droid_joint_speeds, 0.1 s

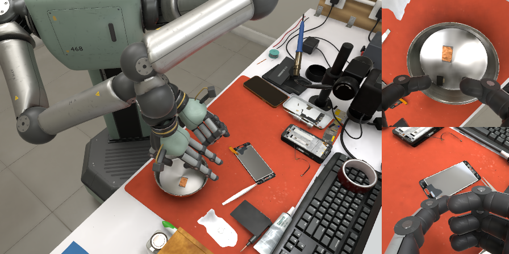R joints 63 -11 -66 95 -60 -42 164, 416 355 93, 25 76 -59, 96 -16 21, 0, tips 0 0 145, 23 11 108, 0 12 108, -23 11 108. L joints -56 147 65 110 -84 18 -132, 511 219 93, 7 17 -98, -38 -91 -18, 30, tips 0 25 129, 23 -102 130, 0 -23 131, -23 -102 129. Torso joints 533. Camera 920 203 738, -64 7 -77, 11 99 0

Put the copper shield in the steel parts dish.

[0.01, 0.02, -0.05, 0.00, 0.06, 0.02, -0.01, 1.00, 0.000, 0.000, 0.000, 0.000, 0.000, 0.000, 0.000, 0.000, 0.000, 0.000, 0.000, 0.000, -0.02, -0.01, -0.01, 0.03, 0.02, -0.03, 0.02, 0.76, 0.000, 0.000, 0.000, 0.000, 0.000, 0.000, 0.000, 0.000, 0.000, 0.000, 0.000, 0.000, 0.038]
